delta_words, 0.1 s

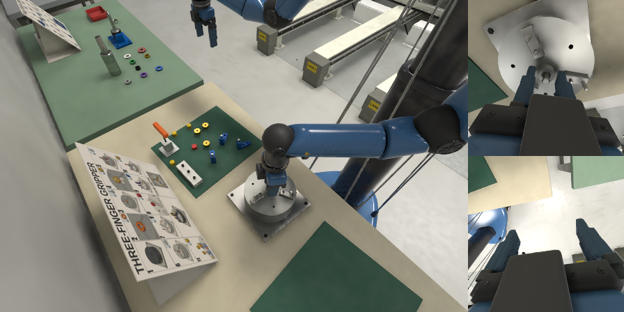R -136 536 968, 0 100 0, -58 0 81, 94. L 80 660 349, 0 100 0, -12 0 99, 35. Base. Camera 763, -4 82 57, 100 5 0

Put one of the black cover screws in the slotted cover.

R right 0 L right 8 up 26 near 14 B500500500
